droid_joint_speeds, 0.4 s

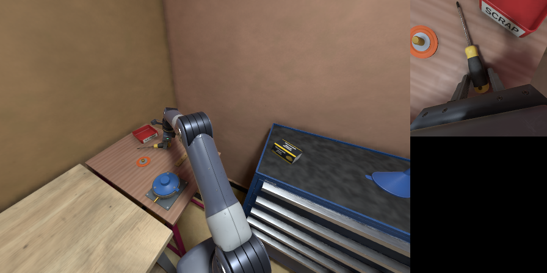R joints -3 58 48 17 66 -78, 702 95 21, 15 27 -95, 96 -26 8, 44. Torso joints 476. Base. Camera 20 120 612, 71 -30 -64, -39 -92 0

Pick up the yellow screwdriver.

[0.00, 0.00, 0.02, 0.00, -0.02, -0.01, 0.60, 0.000, 0.000, 0.000, 0.000]
